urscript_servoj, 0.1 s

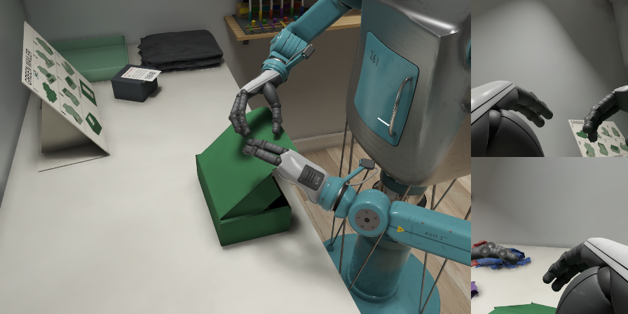R joints 34 35 -53 134 17 -56 87, 414 10 222, 7 77 -64, 99 3 14, 51, tips 15 14 124, 21 80 126, 4 80 125. L joints 3 43 -30 119 14 10 58, 426 91 211, 36 -87 -34, -70 -1 -71, 79, tips 15 0 124, 21 -93 125, 4 -93 126. Torso joints 309. Base. Camera 640 700 722, -19 -76 -62, -97 25 -1
servoj([0.5902, 0.6072, -0.9169, 2.3328, 0.2893, -0.9782, 1.5226]) # right
rq_move(119) # right
set_thumb([0.015, 0.014, 0.124]) # right
set_index([0.021, 0.080, 0.126]) # right
set_middle([0.004, 0.080, 0.125]) # right
servoj([0.0482, 0.7576, -0.5257, 2.0852, 0.2504, 0.1681, 1.0193]) # left
rq_move(46) # left
set_thumb([0.015, 0.000, 0.124]) # left
set_index([0.021, -0.093, 0.125]) # left
set_middle([0.004, -0.093, 0.126]) # left
set_torso([0.309])
set_base([0.000, 0.000, 0.0000])

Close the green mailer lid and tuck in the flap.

rq_move(118) # right
set_thumb([0.014, 0.013, 0.124]) # right
set_middle([0.003, 0.080, 0.125]) # right
servoj([0.0677, 0.7611, -0.5243, 2.0937, 0.2592, 0.1483, 1.0279]) # left
rq_move(49) # left
set_thumb([0.015, -0.001, 0.124]) # left
set_index([0.021, -0.094, 0.125]) # left
set_base([0.000, 0.000, -0.0001])
